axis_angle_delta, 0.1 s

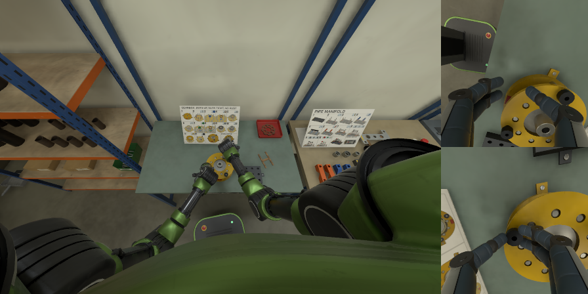R 551 -135 907, -1 1 -100, -97 25 1, 17, tips 0 -19 144, 12 14 145, -12 15 146. L 406 8 918, 0 0 -100, 100 8 0, 34, tips 0 26 145, 12 -25 147, -12 -26 146. Base. Head -11 60. Camera 100 -13 1827, 49 -9 -87, -19 -98 0

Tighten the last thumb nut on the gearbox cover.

right position: 0.0 0.0 0.0; rotation: -0.01 0.00 -1.00 34.5; gripper: 0.2; thumb: 0.0 3.2 -1.8; index: 0.0 -2.4 -1.2; middle: 0.0 -2.7 -1.3
left position: -0.1 0.0 0.0; gripper: 3.4; thumb: 0.0 0.0 0.0; index: 0.0 0.0 0.0; middle: 0.0 0.1 0.0
base: 0.0 0.0 0.0
